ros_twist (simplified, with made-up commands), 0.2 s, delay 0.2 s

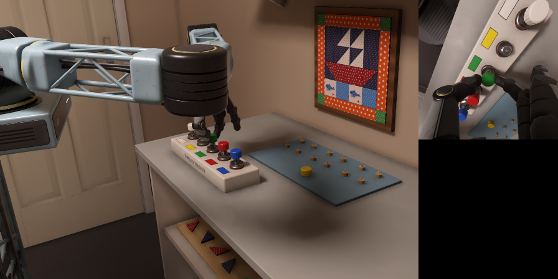R 563 156 101, 1 0 -100, 71 70 1, 24, tips 0 -25 175, 30 102 174, 0 22 178, -30 95 176. Base. Camera 351 -1066 541, 15 93 -35, 98 -19 -8

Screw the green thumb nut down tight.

twist: {linear: {x: 0.002, y: -0.006, z: -0.001}, angular: {x: 0.00, y: 0.00, z: -1.48}}
gripper: {position: 0.009}
thumb: {thumb_x: 0.000, thumb_y: 0.000, thumb_z: 0.000}
index: {index_x: 0.000, index_y: 0.000, index_z: 0.000}
middle: {middle_x: 0.000, middle_y: 0.000, middle_z: 0.000}
ring: {ring_x: 0.000, ring_y: 0.000, ring_z: 0.000}
cmd_vel: {linear: {x: 0.000, y: 0.000}, angular: {z: 0.00}}
